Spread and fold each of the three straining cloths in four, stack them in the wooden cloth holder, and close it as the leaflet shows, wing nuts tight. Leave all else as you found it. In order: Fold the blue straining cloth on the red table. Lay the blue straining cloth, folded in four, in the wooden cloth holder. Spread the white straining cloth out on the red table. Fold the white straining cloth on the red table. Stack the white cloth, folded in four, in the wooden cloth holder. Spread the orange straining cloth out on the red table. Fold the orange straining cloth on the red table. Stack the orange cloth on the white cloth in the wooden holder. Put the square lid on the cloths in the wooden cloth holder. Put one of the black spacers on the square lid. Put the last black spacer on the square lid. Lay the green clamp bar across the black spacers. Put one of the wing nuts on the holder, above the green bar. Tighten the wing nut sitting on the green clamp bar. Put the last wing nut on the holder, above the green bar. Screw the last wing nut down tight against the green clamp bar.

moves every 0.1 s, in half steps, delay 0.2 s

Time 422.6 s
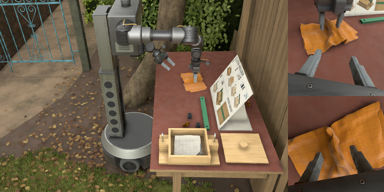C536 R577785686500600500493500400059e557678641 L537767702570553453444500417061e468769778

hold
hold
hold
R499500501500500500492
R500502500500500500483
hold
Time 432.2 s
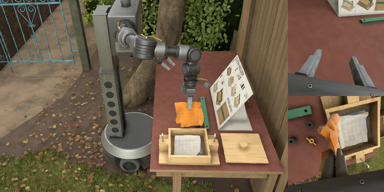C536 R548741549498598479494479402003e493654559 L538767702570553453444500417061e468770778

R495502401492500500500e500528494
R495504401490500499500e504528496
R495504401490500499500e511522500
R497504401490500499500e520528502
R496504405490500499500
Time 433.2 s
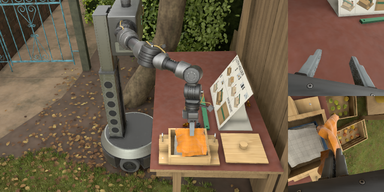C536 R545743501497594467494466406003e499664559 L537767702570553453444500417061e468770778

hold
hold
hold
hold
hold
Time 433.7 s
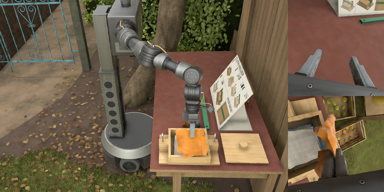C536 R545743500498594465494465406003e500664560 L537767702570553453444500417061e468770778

hold
R500500500
hold
hold
hold
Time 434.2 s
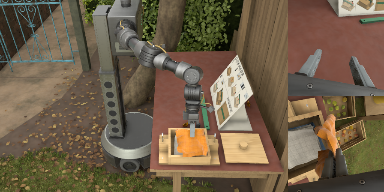C536 R545743500498594465494465406003e500664560 L537767702570553453444500417061e468770778

hold
hold
R498500487
R498502473
R498506462497500500500
R496510458
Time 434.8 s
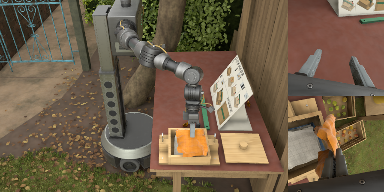C536 R545743499497594465494465406003e500665560 L537767702570553453444500417061e468770778

R496516463497500500500
R498524473494500500500e527542515
R501536484e519540507
R498544496497500500500e503534503
R500544508497500500500
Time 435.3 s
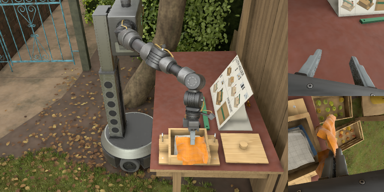C536 R544746490497593463494463407003e509672564 L537767702570553453444500417061e468770778

R501540523497500500500
R502532532496500499500
R501528537496500499500
R502524538
R504524540497500500500
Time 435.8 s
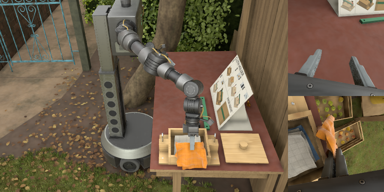C536 R544757493497592461494460408003e504676561 L537767702570553453444500417061e468770778

R502524541
R502524541496500502500
R502522541496500502500
R502522541496500502500
R501522540496500499500
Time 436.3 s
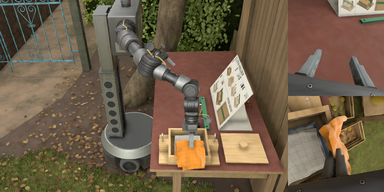C536 R545764503497591458494458410003e498677558 L538767702570553453444500417061e468770778

R501522540494500500500
R501522540494500500500
R504522542493498502500
R504522540493500502500
R504522540492500500500
